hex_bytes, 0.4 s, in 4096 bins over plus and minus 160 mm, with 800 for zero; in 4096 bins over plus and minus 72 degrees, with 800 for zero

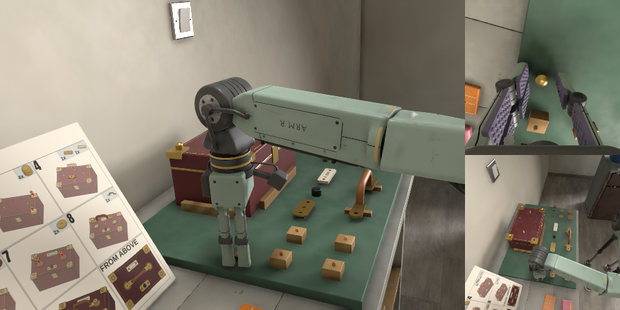R -22 383 608, 0 100 0, 21 0 98, 35. Camera 1223, -3 34 94, 100 8 0

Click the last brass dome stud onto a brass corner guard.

8017FF7F8800800800FFF
